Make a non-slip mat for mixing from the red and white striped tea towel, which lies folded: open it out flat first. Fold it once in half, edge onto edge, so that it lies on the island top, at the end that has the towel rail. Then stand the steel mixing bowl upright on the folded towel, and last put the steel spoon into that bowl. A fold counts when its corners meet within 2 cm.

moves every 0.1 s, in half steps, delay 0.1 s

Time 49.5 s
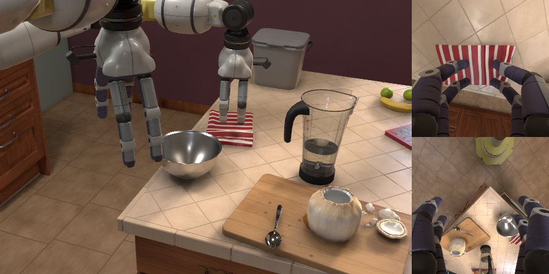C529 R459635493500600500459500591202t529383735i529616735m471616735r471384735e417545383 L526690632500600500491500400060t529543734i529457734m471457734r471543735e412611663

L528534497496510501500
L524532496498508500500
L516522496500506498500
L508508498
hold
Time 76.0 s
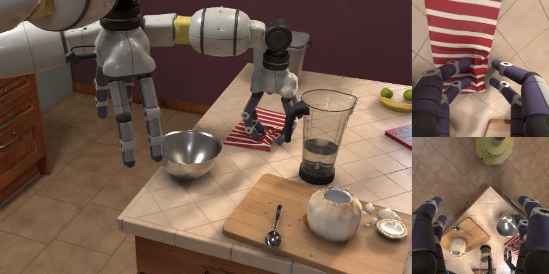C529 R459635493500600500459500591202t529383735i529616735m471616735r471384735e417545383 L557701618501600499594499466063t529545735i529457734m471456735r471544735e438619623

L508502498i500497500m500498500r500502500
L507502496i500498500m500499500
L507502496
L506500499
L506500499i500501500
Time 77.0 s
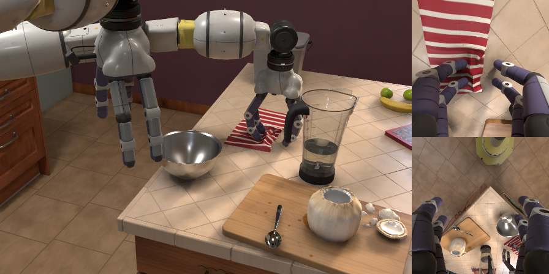C529 R459635493500600500459500591202t529383735i529616735m471616735r471384735e417545383 L560701616501600499594499466071t529548734i529451734m471452735r471548735e442621611

L504480501i500502501
L502464501i500501500
L500456498
L500470498
hold
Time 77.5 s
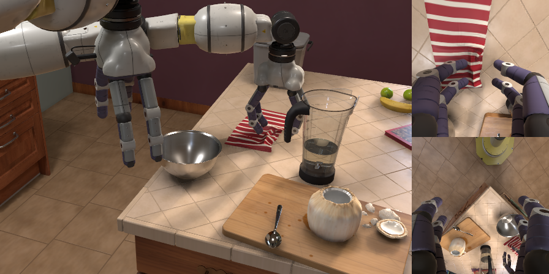C529 R459635493500600500459500591202t529383735i529616735m471616735r471384735e417545383 L561693616501600499594498466069t529548734i529453734m471452735r471548735e442618608

hold
hold
Rt500497497i500501498m500501498r500499498
Rt500507502i500488503m500488503r500512503
Rt500527508i500482505m500482505r500518505
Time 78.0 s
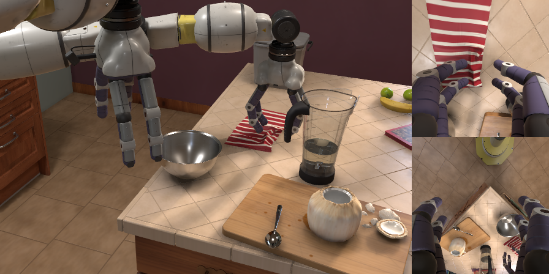C529 R459635493500600500459500591202t529382733i529616734m471616734r471384734e417545383 L561693616501600499594499466069t529548734i529453734m471452735r471548735e443618607

Ri500482505m500482505r500518505
Rt500527507i500482504m500482504r500518504
Rt500528504i500482503m500482503r500518503
Rt500528504i500482503m500482503r500518503
Rt500526501i500482502m500482502r500518502
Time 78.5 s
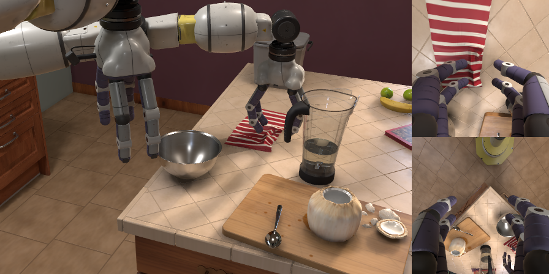C529 R459635493500600500459500591136t529426745i529587741m471587741r471413741e417545383 L561693616501600499594499466069t529548734i529453734m471452735r471548735e443618607

Rt500518499i500482501m500482501r500518501
Rt500511499i500482501m500482501r500518501
Rt500510498i500482500m500482500r500518500
Rt500511496i500482499m500482499r500518499
R500500502t500518490i500517497m500517497r500483497 Lt500506500i500493500m500494500r500506500
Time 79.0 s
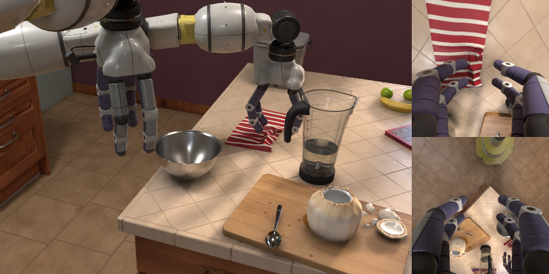C529 R459635493500600500459500591081t529453744i529560743m471560743r471440743e417545383 L561693616501600499594499466069t529548734i529453734m471452735r471548735e443618607

R504506509502504500500t500512492i500476492m500476492r500524492 L499498504500506500500t500518500i500481500m500482500r500518500
R511512518502508500500t500504495i500477493m500477493r500523493 L498498509500514500500t500529500i500471500m500471500r500529500
R520522532504514501500i500473494m500473494r500527494 L496496515500524500500t500535500i500465500m500464500r500536500
R525530545506520501500 L495496522500532502500t500538500i500463500m500462500r500538500
R528534549508522500500 L495494524500536502500t500536500i500468500m500463499r500538499
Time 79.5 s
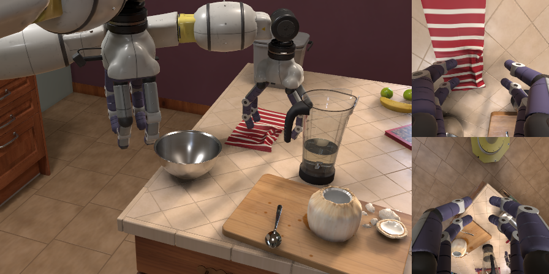C529 R462639500500600503469497595045t529465735i529535735m471535735r471465735e420547388 L560693620501600499587499450152t529590735i529412735m471412735r471588736e443618606

R531532550510524500500 L495494520500536502500t500526500i500471500m500475500r500525500e502506483
R531532550510524500500 L493494522502536501500i500482499m500484499r500516499e502504489
R529534553508522498500 L493496522502536501500t500504500e503502489
R531534550510522498500 L495496520502536501500t500502500e496496507
R528532549510522498500 L493496520502536501500t500501500e493494522
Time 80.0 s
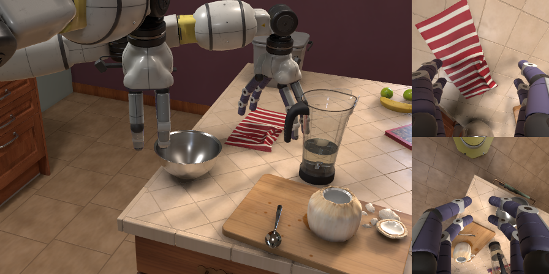C529 R470648513500600508488492599045t529465735i529535735m471535735r471465735e423551397 L559691625500600499566499425202t529616735i529384735m471383734r471617734e443618604

R528530549510524498500 L493496520502536501500e494496516
R529532551510524500500 L496498515500534500500e501500496
R531534550510522500500 L497500515500534500500e503502487
R529534551510522498500 L499498513500536500500e503502495
R526534549510522498500 L497498511500536500500e500500508
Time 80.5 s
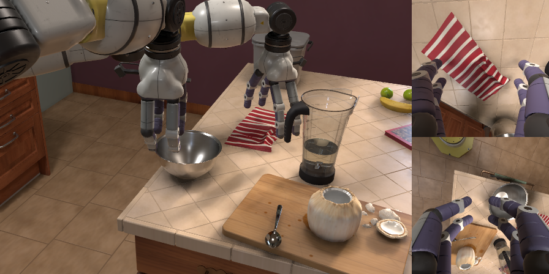C529 R478657527501599515510484598045t529465735i529535735m471535735r471465735e427556407 L558691630500600500536500407202t529617735i529383734m471383734r471617734e443618607

R523534546508520498500 L497500511500536500500e497500511
R520542532505514497500 L498502511502536500500e497494515
R512548522505506497500 L498500509502534500500e496496519
R503548514e508514506 L497498511500536500500e495496520
R502548510e508510508 L497500511498536500500e494498518
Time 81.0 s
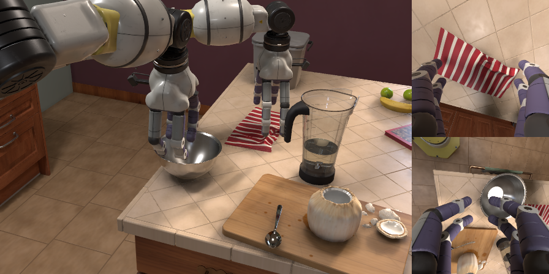C529 R483668537504598520523480595045t529465735i529535735m471535735r471465735e430562416 L557690633500600501500501400202t529617735i529383734m471383734r471617734e442617610

R502536510501502498500e507508504 L499500513500536500500e496496515
R499528504e507512502 L497504511500534500500
R502512501e502502500 L498504509500532500500
L498506509500526500500
L498510507500516500500
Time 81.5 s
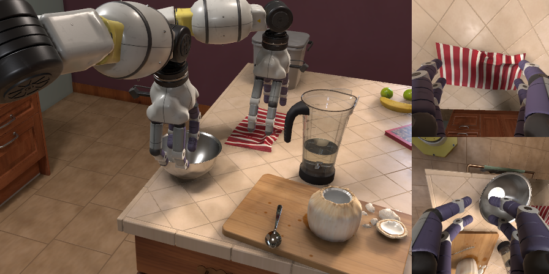C529 R484675538505598520523479595045t529465735i529535735m471535735r471465735e431565417 L556691636500600501466501406202t529617735i529383734m471383734r471617734e440616615

L499512504
L500508502
L501502498500500500500
hold
L500500500500500500500
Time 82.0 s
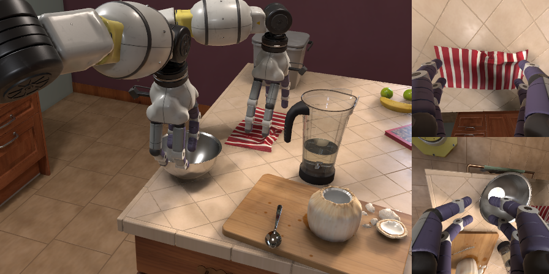C529 R484675538505598520523479595045t529465735i529535735m471535735r471465735e431564417 L556693636500600501461501408202t529617735i529383734m471383734r471617734e440617616

hold
hold
hold
R500508502 L500506500
R501520506 L500514500
R504534509 L500526500
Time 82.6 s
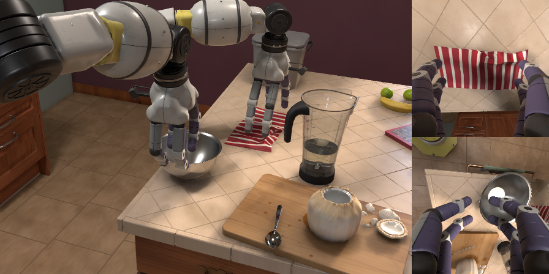C529 R484676538505598520523479595045t529465735i529535735m471535735r471465735e432565418 L556693636500600501462501408202t529617735i529383734m471383734r471617734e440618616

R507544511 L500534500
R505546511 L500534500
R504540509 L500528500
R501526506 L500516502
R501516504 L500508500
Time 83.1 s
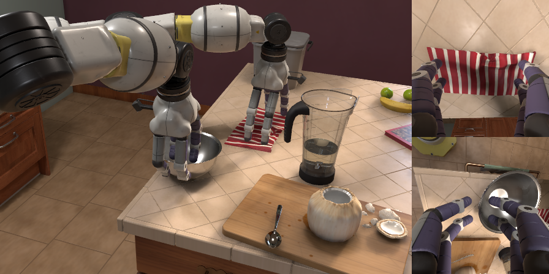C529 R485687541505598520523480595045t529465735i529535735m471535735r471465735e434570421 L556701636500600501462501408202t529617735i529383734m471383734r471617734e439621620

R500506502 Lt500499500
hold
hold
Lt500499500
Rt500506500i500495500m500495500r500505500
L499502504500494500500t500499500
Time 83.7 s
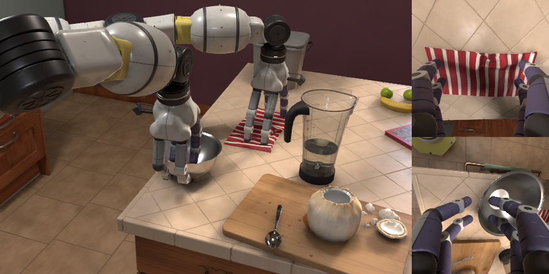C529 R485689542505598520523479595045t529465735i529535735m471535735r471465735e434571422 L556702636500600500462500408202t529617734i529383734m471383734r471617734e439621620

Rt500506500i500495500m500495500r500505500 L498502507500486500500
Rt500506500i500495500m500495500r500505500 L494502510502476500500t500499500
Rt500506500i500495500m500495500r500505500 L491502513502470500500r500499500
Rt500506500i500495500m500495500r500505500 L490502519500464500500
Rt500506500i500495500m500495500r500505500 L490504519500464500500
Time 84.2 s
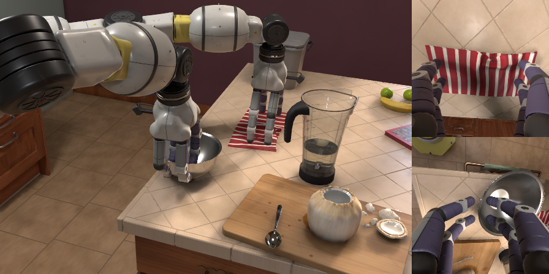C529 R485689542505598520523479595027t529475735i529527735m471528735r471473735e434571422 L554702638500600501477501403202t529617734i529383734m471383734r471617734e438621625

Rt500506500i500495500m500495500r500505500 L489504515500464500500
Rt500506500i500495500m500495500r500505500 L488502517500464500500t500499501
Rt500506500i500495500m500495500r500505500 L488502519500464500500
Rt500500499i500495500m500499500r500505500 L489502521500466500500r500499501
Rt500499499i500500499r500505500 L486502520500466500500t500498501
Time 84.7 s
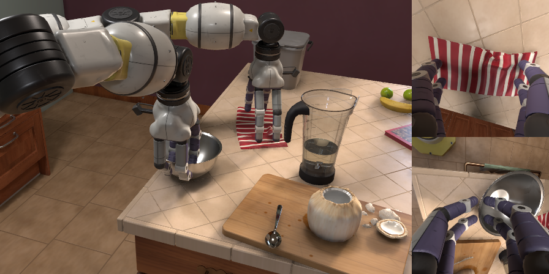C529 R485689542505598520523479595013t529483735i529521735m471522735r471480735e434571422 L551702643499600500513500401202t529617734i529383734m471383734r471617734e434620632

Ri500500499m500501499r500505500 L486502520500464500500
Rr500505500 L487502522500464500500
Rt500505498i500492497m500492497r500507497 L487502522500464502500
Rt500516493i500476490m500475490r500522489 L487502522500464502500
Rt500521491i500469486m500468486r500529485 L488502519500466500500
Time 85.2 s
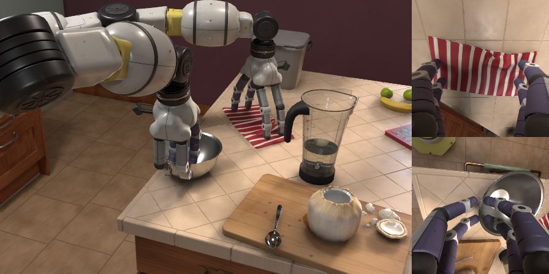C529 R485689541505598520523479595012t530483734i529520734m471521734r471486734e434571422 L548702649500600500550500413202t529617735i529383734m471383734r471617735e430619640

L487502522502466500500
Rt500519491i500471487m500469486r500528486 L487502522500464502500
Rt499519491i500470486r500529485 L490502517500464502500
Rt499520491i500469486m500468485 L491504515500466502500
Ri500468485m500467485r500530485 L490502517500466502500
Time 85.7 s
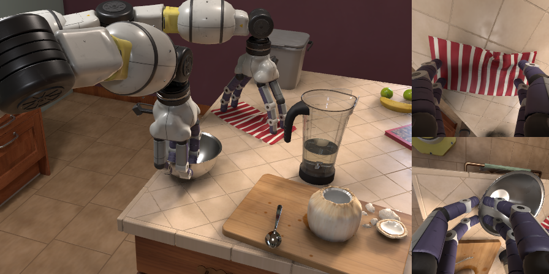C529 R485689541505598520523479595008t530485733i529518734m471520734r471487733e434571422 L545702653500600500574500433202t529616735i529383734m471383734r471617735e427618645

Rt499521491m500466484r500527487 L488502517500464502500
Rt500517491i500470484m500469484r500528485 L490502517500464502500t501500500
Rt500518491i500469484r500528484 L489502515500468502500
Ri500468483m500469484r500529484 L493504512500476502500
Rt499519490m500468483r500530483 L496502507500484502500
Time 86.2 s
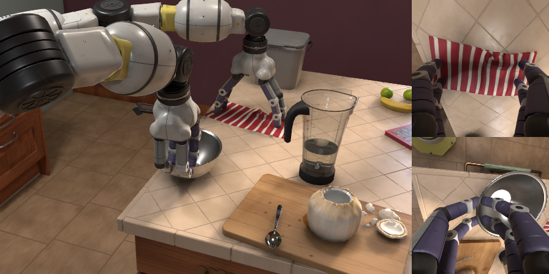C529 R485689541505598520523480595000t530490731i529514732m471514732r471492731e434571422 L542702658500600500592500461202t530617735i529383734m471383734r471617735e425618649

Ri500467482m500467483r500531483 L497502503500492502500t499500499
Rt499520490i500466482m500466482 Lr500500499
Ri500465481r500532482 L500502500t499500500
hold
hold
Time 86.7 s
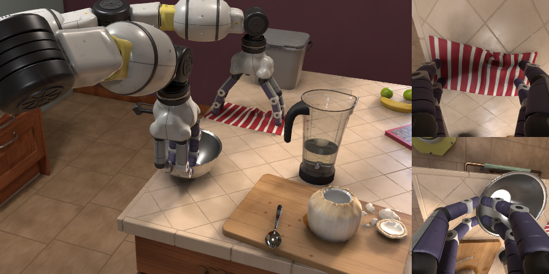C529 R485689542505598520523479595000t530490731i529514732m471515733r471492731e434571422 L541702659500600500595500469202t529617734i529383734m471383734r471617734e424618649

hold
hold
Lr500500501
L500502498500500500500t500499501
R500494500 L497502497500498500500
R499488496 L494502493500494502500
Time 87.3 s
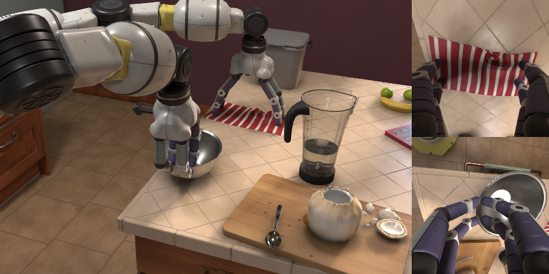C529 R485689541505598520523479595000t530490731i529514732m471515733r471492731e434571422 L541702659500600500595500469202t529617735i529383734m471383734r471617734e424618650

R499480488 L489502488500490502500t501499500
R496476474 L486502483500488500500
R489478455 L484502483498486500500
R485486438 L486502485499488502500t500499500
R487492423 L491502488499492502500
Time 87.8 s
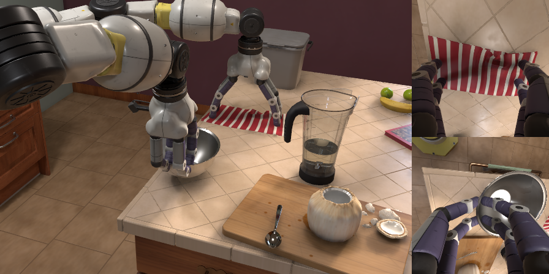C529 R483684534506598520523479595000t530490731i529514732m471515733r471492731e433567416 L538702655500600500598500479202t530617735i529383734m471383734r471617735e421617654

R482498418 L494502491499496502500
R482498418 Lt499500500r500498500
R482500418
R485502421
R485506430
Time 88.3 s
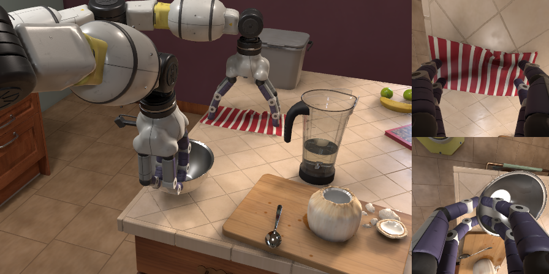C529 R478683510506598521523478595000t530490731i529514732m471515733r471492731e429559391 L537702654500600500598500482202t529617734i529383734m471383734r471616734e420616656

R489512445 L500502500
R492518461
R497520478 Lr500500501
R498516490e500502502
R500510498e499500506
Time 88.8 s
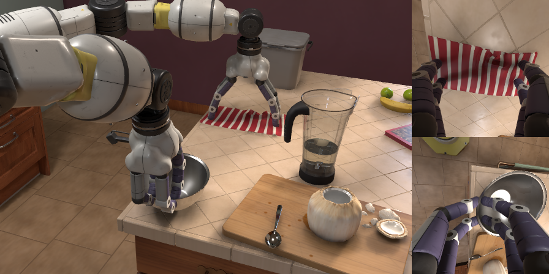C529 R476688500505598521523479595000t530490731i529514732m471515733r471492731e428559384 L537702654500600500598500482202t529617734i529383734m471383734r471617735e420616656

R500504500e501500504
Re500500502
hold
R500500500
Lr500499500
L500500500
L500490500t501500500
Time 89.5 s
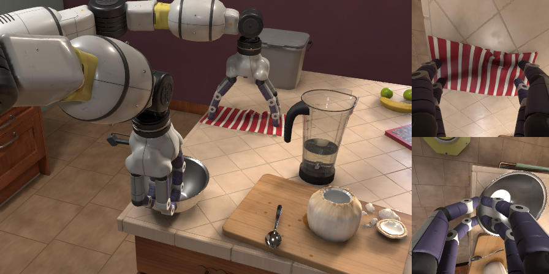C529 R476689500505598520523480595000t530490731i529514732m471515733r471492731e428559385 L537702654500600500598500482202t529617734i529383734m471383734r471617735e420616656

L500478500
L500462500500498500500
L500458500r500501499
L500466500t499500500
L500480500r500501500
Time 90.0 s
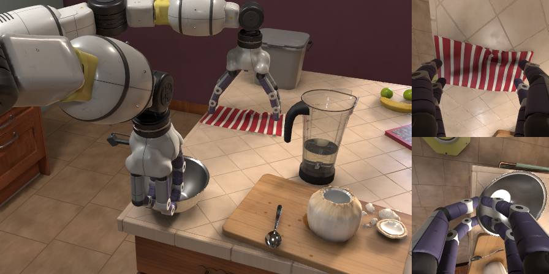C529 R476689500505598520523479595000t530490731i529514732m471515733r471492731e428559385 L537695654500600500599500483202t530617734i529383734m471383734r471616735e420614655

L500492500
hold
hold
Lt500496500i500502500m500502500r500500499
Lt500497500i500508502m500508502r500494501
Lt500473508i500518505m500518505r500482505
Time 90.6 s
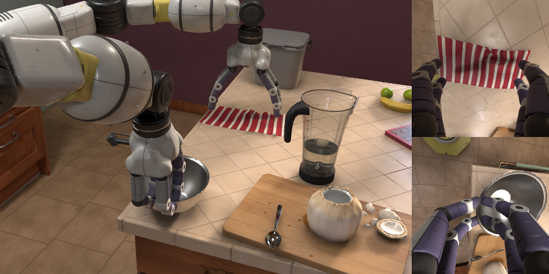C529 R476689500505598520523480595000t530490731i529514732m471515733r471492731e428559385 L537692654500600500599500483202t529616735i529383734m471384734r471617735e420612655

Lt500473508i500518505m500518505r500482505
Lt500473507i500518505m500518505r500482505
Lt500472504i500518503m500518503r500482503
Lt500472503i500518503m500518503r500482503
Lt500474501i500518502m500518502r500482502
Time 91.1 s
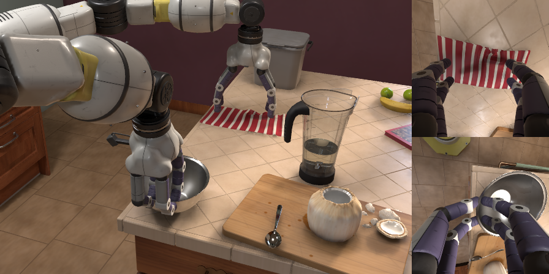C529 R476689500505598520523479595000t530490731i529514732m471515733r471492731e428559385 L537692654499600500599500483145t529579744i529408741m471409741r471593741e420612654

Lt500482499i500518501m500518501r500482501
Lt500488498i500518501m500518501r500482501
Lt500490497i500518500m500518500r500482500
Lt500489496i500518499m500518499r500482499
Lt500486490i500482496m500482496r500518496
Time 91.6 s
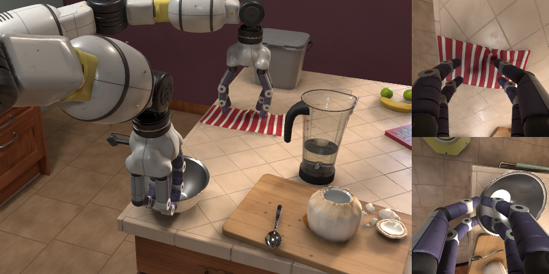C529 R476689500505598520523479595000t530490731i529514732m471515733r471492731e428559385 L537692654499600500599500483085t529548743i529436743m471437743r471565743e420612655

L497500503500494500500t500485493i500510494m500510494r500489494
L494500508500486500500t500498496i500522493m500522493r500477493
L489500513500476500500
L485500516500470500500i500515497m500515497
L484500518500466500500
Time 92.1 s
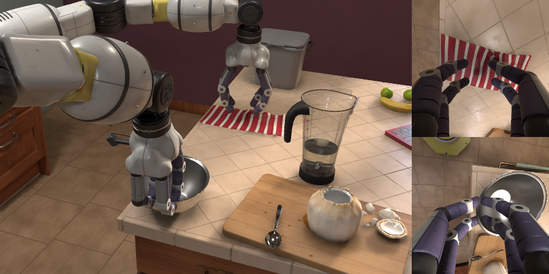C529 R476689500505598520523479595000t530490731i529514732m471515733r471492731e428559385 L536692655500600500600500493051t529535735i529459736m471459736r471542736e418612656

L484500520500464500500
L484500518498464500500
L484500518498464500500
L482500521500464500500e484494518
L482500519500464500500e485488516
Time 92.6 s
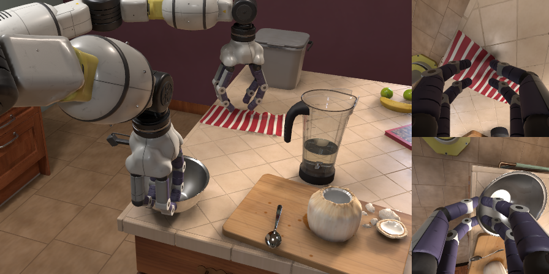C529 R476689500505598520523479595000t530490731i529514732m471515733r471492731e428559385 L532692660500600500596500528048t529537735i529463735m471463735r471537735e414612662

L483500516498464500500e485496516
L482502519499464502500e487500514
R500500502 L482502521500464500500
L484500518500464500500
L484498518500464500500
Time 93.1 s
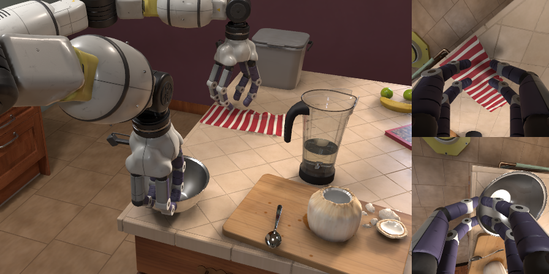C529 R476689500505598520523479595000t530490731i529514732m471515733r471492731e428559385 L526693666500600500578500563048t529537735i529463735m471463735r471537735e408610668

L484500518498466500500
L482502519498466500500
L482502521500466502500
L484508518500464502500
L485514516498468500500
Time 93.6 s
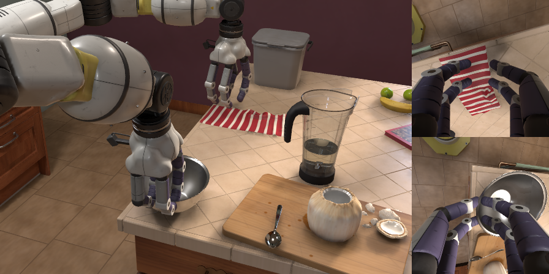C529 R476689500505598520523479595000t530490731i529514732m471515733r471492731e428559385 L522693671500600500555500584048t529537735i529463735m471463735r471537735e404610672

L487518515500476500500
L490514511500484500500
L496508501500492500500
hold
L500500502
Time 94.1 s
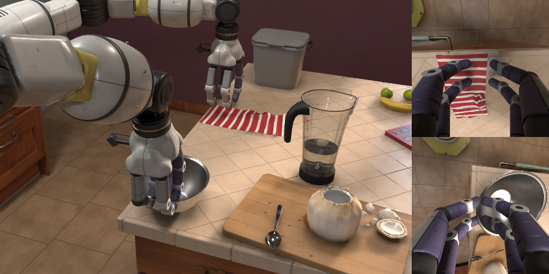C529 R476689500505598520523479595000t530490731i529514732m471515733r471492731e428559385 L519696674501600500536500593048t529537735i529463735m471463735r471537735e401612675

hold
L500500500
L500506498
L500514498502500500500
L498522499
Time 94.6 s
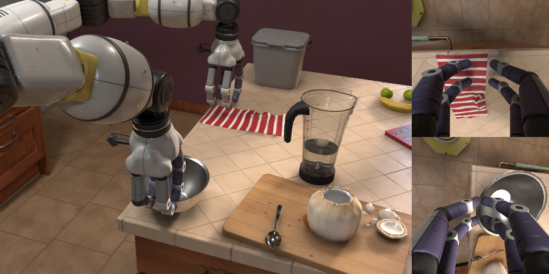C529 R476689500505598520523479595000t530490731i529514732m471515733r471492731e428559385 L519697674500600500536500593048t529537735i529463735m471463735r471537735e401612675

L498522499502500500500
Ri500464480r500533481 L498516500502500500500
L500510500
hold
hold
